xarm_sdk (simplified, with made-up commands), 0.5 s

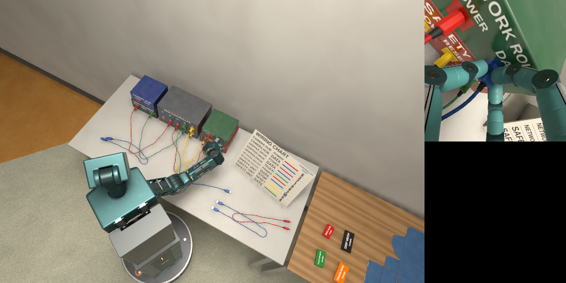R 198 -618 934, 38 -72 -58, -65 -66 38, 12, tips 0 -19 152, 4 2 146, -17 10 151. Base. Camera -364 -35 2449, 34 -33 -88, -58 -81 8
arm.set_servo_cartesian([198.2, -617.8, 934.1, 146.8, -45.9, -19.5])
arm.set_gripper_position(67)
arm.move_thumb(0.0, -18.8, 151.7)
arm.move_index(3.6, 2.1, 145.7)
arm.move_middle(-16.8, 9.7, 151.4)
base.move(0.0, 0.0, 0.0)

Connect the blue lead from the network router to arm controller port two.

arm.set_servo_cartesian([182.1, -585.9, 956.0, 142.4, -47.4, -16.3])
arm.set_gripper_position(82)
arm.move_thumb(0.0, -19.2, 151.6)
arm.move_index(8.2, 4.4, 147.4)
arm.move_middle(-16.7, 10.1, 151.2)
